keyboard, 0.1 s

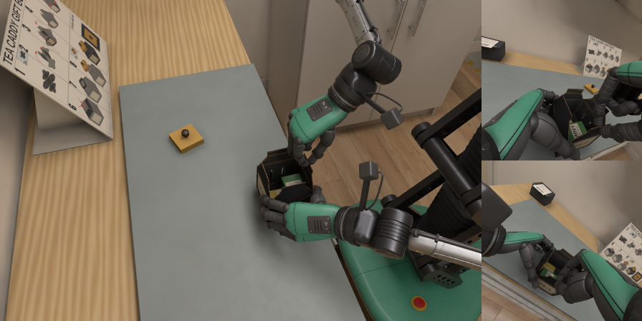R 118 611 500, 1 100 0, -96 1 -27, 0, tips 16 39 123, 17 52 124, 6 44 71, -10 40 62, -21 40 56. L 85 668 457, -20 56 80, 97 0 24, 93, tips 15 9 124, 21 -99 125, 4 -98 125, -12 -98 122, -28 -93 108. Base. Camera 742, -1 77 63, 100 2 0

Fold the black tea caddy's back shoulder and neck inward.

R> a1 s1 little -1 0 -1 L> x15
